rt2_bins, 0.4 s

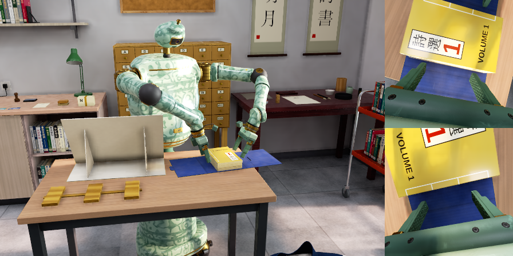R 360 20 46, 8 26 -96, 93 -36 -1, 91. L 424 187 48, -17 -43 -89, -93 36 1, 91. Base. Camera 1545 -914 672, -77 56 -30, 59 81 -1

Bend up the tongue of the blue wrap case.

0 128 126 112 111 134 128 44 127 125 112 113 134 127 44 128 128 128
